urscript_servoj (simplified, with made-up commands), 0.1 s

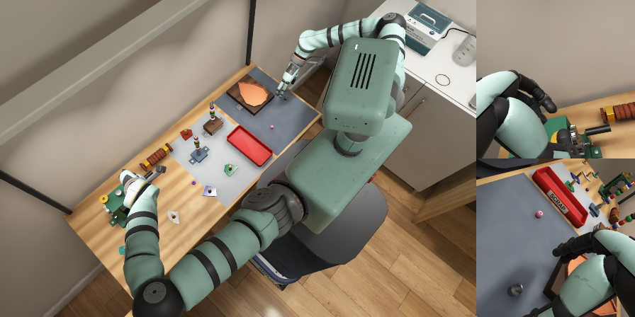R joints 49 80 -76 98 143 -56 -74, 372 -310 890, 0 2 -100, -3 100 2, 76, tips 13 -3 104, 20 85 105, 5 86 105. L joints 46 111 -64 128 66 -34 96, 409 379 1053, 13 -35 -93, -93 -36 0, 14, tips 14 -21 90, 14 -58 92, 6 -36 62. Torso joints 324. Base. Camera -21 432 1970, 26 -31 -91, -71 -70 3
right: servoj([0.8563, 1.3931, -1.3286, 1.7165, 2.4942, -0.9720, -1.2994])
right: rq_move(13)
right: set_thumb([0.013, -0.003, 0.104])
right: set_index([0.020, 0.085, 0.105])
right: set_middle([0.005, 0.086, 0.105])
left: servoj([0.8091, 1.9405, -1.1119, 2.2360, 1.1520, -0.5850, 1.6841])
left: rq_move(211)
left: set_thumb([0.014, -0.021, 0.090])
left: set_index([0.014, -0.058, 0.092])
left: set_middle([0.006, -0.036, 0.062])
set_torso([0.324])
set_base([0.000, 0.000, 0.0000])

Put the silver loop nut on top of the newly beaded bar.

right: servoj([0.8397, 1.3726, -1.3313, 1.6942, 2.4720, -0.9643, -1.3176])
right: rq_move(86)
right: set_thumb([0.013, 0.010, 0.104])
right: set_index([0.020, 0.074, 0.105])
right: set_middle([0.005, 0.074, 0.105])
left: set_thumb([0.015, -0.020, 0.090])
left: set_middle([0.006, -0.036, 0.061])
